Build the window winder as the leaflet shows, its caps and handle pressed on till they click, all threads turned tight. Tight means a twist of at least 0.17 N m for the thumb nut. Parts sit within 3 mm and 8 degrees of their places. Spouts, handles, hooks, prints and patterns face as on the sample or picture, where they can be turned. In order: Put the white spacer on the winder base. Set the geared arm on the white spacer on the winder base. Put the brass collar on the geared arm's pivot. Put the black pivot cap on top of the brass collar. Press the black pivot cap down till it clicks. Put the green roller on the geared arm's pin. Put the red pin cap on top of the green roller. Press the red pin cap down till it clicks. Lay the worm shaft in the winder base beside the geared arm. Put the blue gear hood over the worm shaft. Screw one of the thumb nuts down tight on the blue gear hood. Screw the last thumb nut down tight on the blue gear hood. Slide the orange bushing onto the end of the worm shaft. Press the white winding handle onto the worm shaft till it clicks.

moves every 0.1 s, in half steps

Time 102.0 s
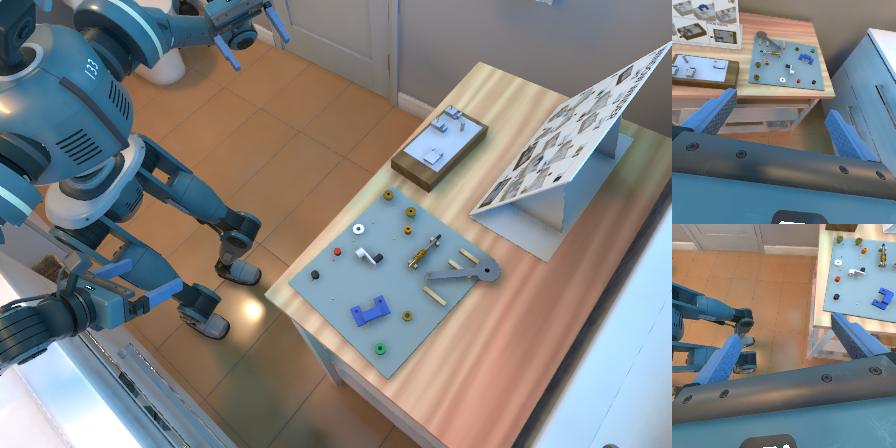C559 R399662326538565566590488459110e316669287 L444641438551553432420500440110e411677512

R500500500500500500460 L500500500500500500460
R500502498500502502460 L502504496500500502460
R502506498498508508460 L506508490500498506460
R506514494498516516460 L513518478502494514460
R508522488495526524460 L517530466501492524460
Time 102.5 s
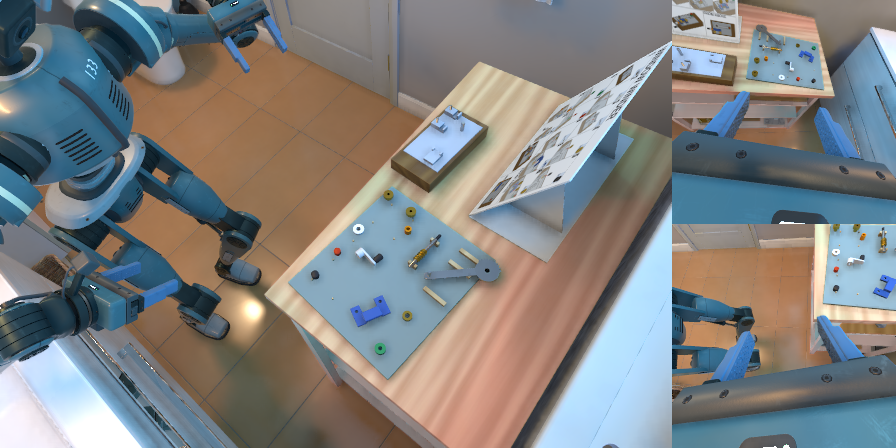C559 R400664325538569562588494452074e316668286 L446644435548557434421495438077e412676512

R511532478493538532462 L523546453505486532460
R511540472491550538500 L530564443509480536468e545478467
R511544464491562542500 L534582441517472539500e554492444
R509544456489570540500 L534598443523466537500e552492439
R505540450489574536500 L533602457527460529500e543482453
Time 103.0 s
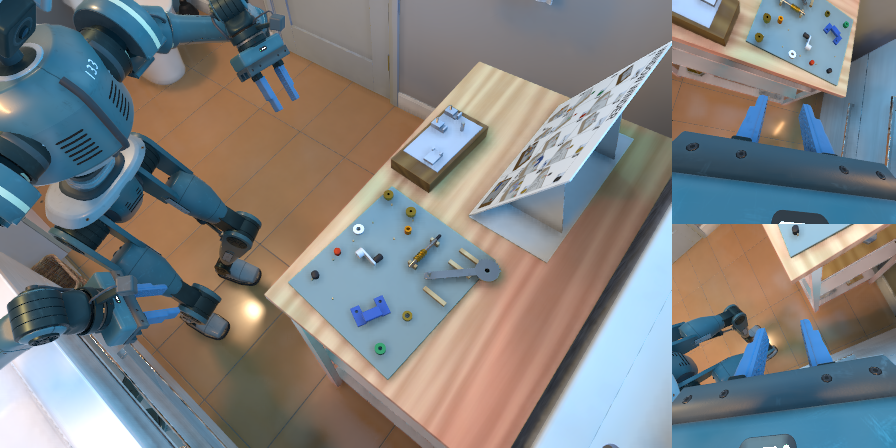C559 R402674316537586535550513415041e316662284 L454664420539579453442482420040e423671503

R501536448489578530500 L531602477529458521500e533480465
R498532444487580524500 L528590495528462513500e523486475
R496528440487580518500 L526572505522468507500e515488482
R494524436488582512500 L520550509516476500500e508494488
R490520434488584506500 L512530508512486500500
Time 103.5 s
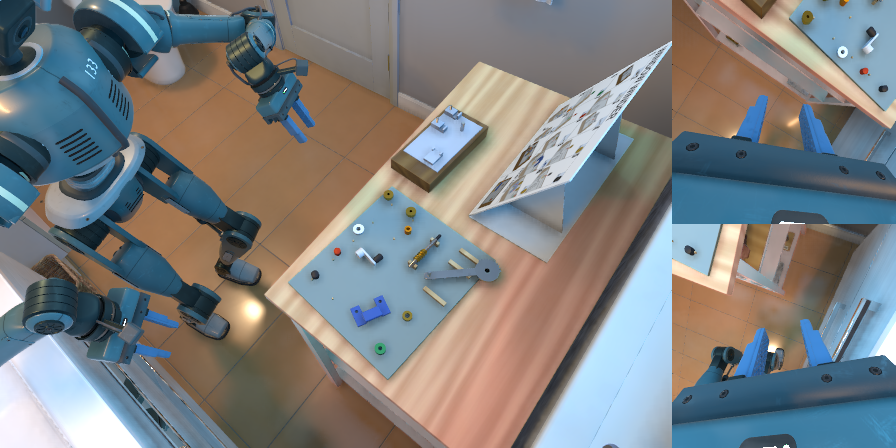C559 R401682300534594499478507403041e316659283 L461683420542589482469495405040e429668497

R488514436488582500500 L506516506506492500500
R486510438488576494500
R486506444490566492500
R485504454492554490500
R491502468494540492500
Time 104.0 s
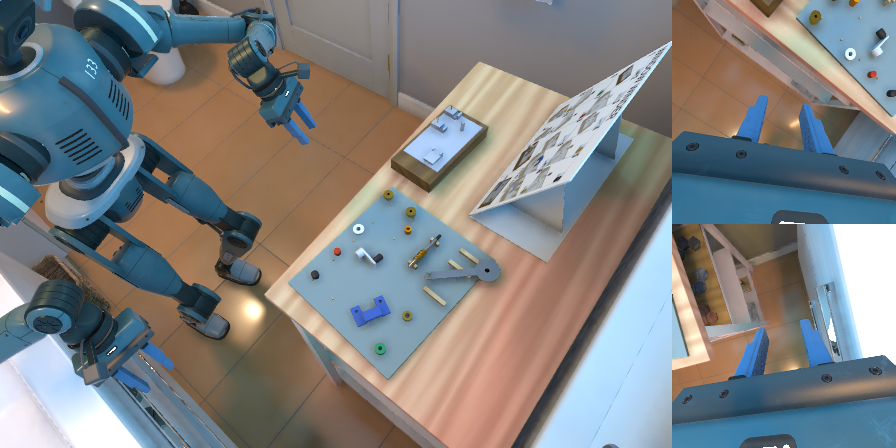C559 R397684286531591471427503432041e312657283 L462684420542589484471497404040e429668496

R493500480494526494500
R496500488496514496500
hold
hold
hold
B503502499
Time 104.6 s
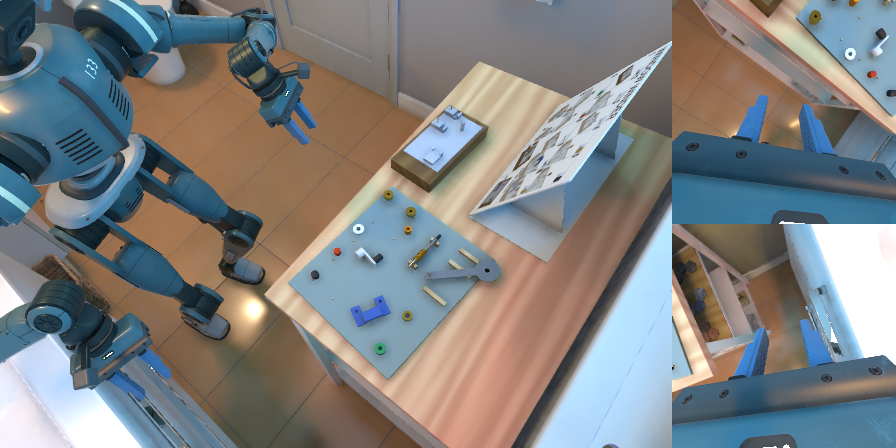C559 R397684284530589466421503438041e311657283 L462684420542589484471497404040e429668496

B510506495
B520512491
B530518486
B538524482
B546528478
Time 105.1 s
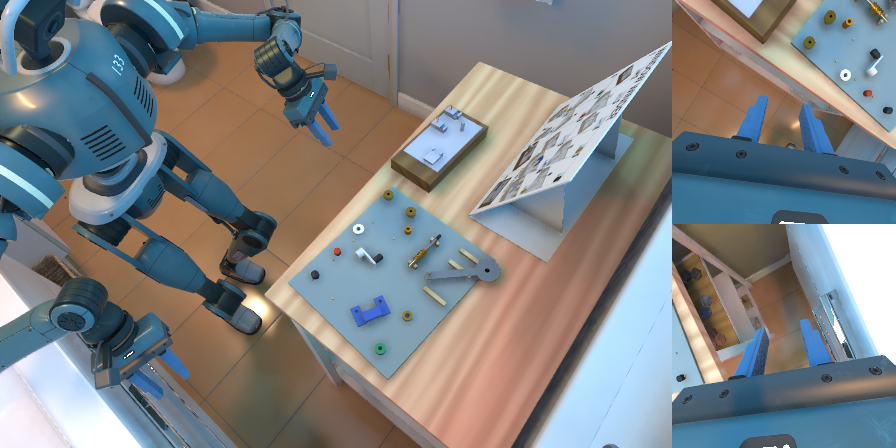C559 R407684283529589465419503442041e320657286 L478684417542589483467497406040e445668494

B552532476
B556534474
B558535473
B558535472
B557534473
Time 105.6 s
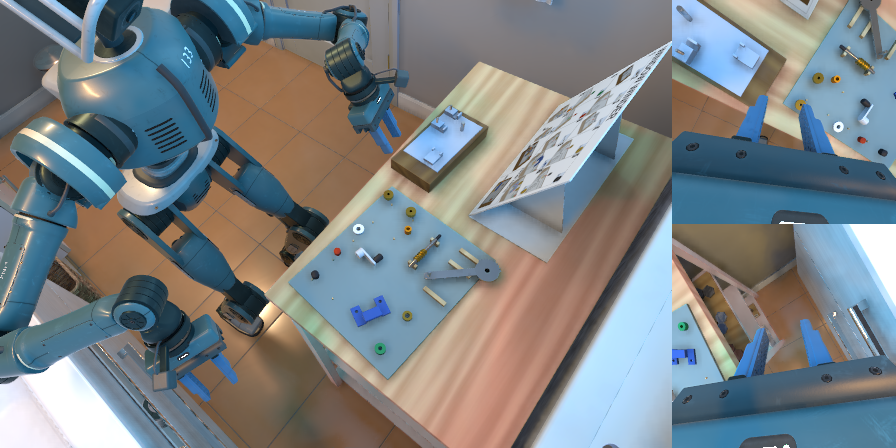C559 R428684281525589462413503450041e341657292 L512684407539589479458497409040e486668488

B553532475
B548529478
B541525481
B533520484
B524515488
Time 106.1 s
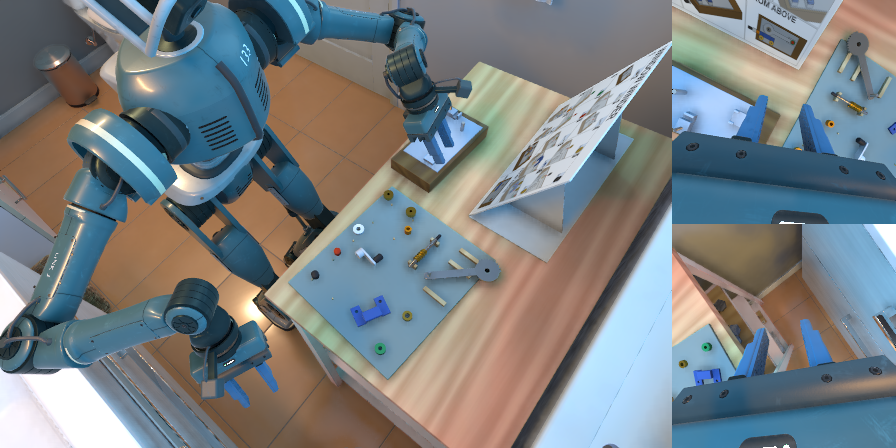C559 R444684278522589461410503457041e359657296 L536685398538589476452497413040e519668479

B514509493
hold
hold
hold
hold
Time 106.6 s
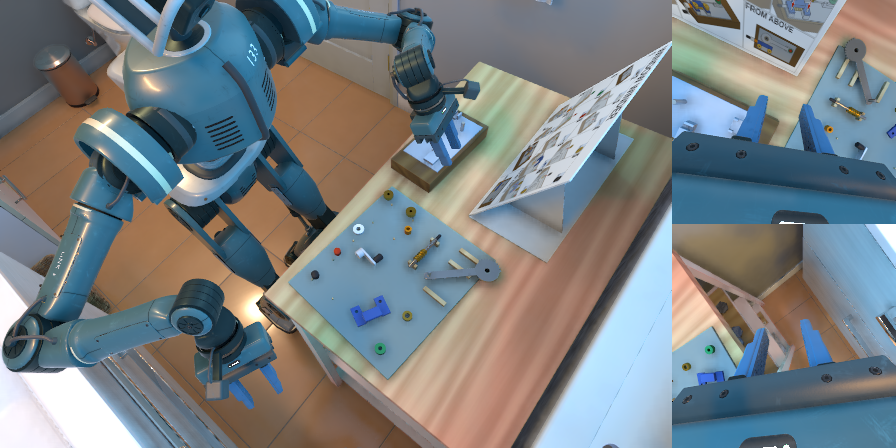C559 R445684278522589460410503457041e362657296 L538684397538589475451497413040e523668478

hold
hold
L500488500e506484500
L496476498500502500497e514466502
L478472491502510500500e516462494
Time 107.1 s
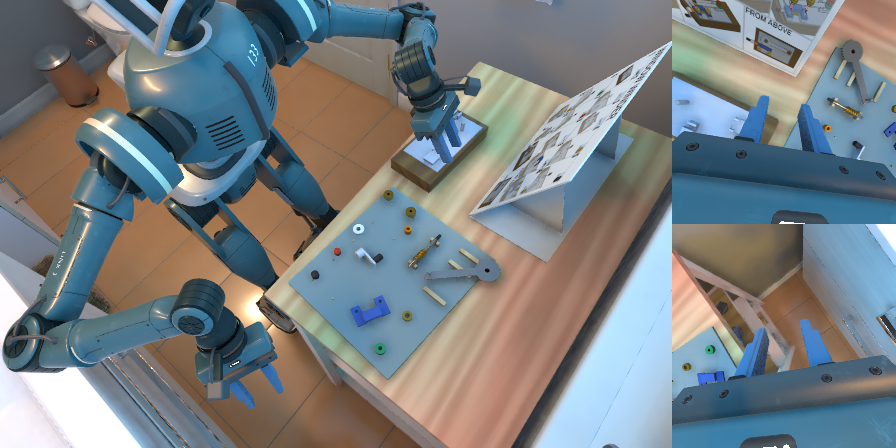C559 R445684278522589460410503457041e362657296 L538681396538589475450497414037e525665478

L457476481504522502500e515470482
L429484468506536504500e517472476
L409494459506546504500e515476464
L393506453504554502500e509494452
L387516449504556502500e506512444
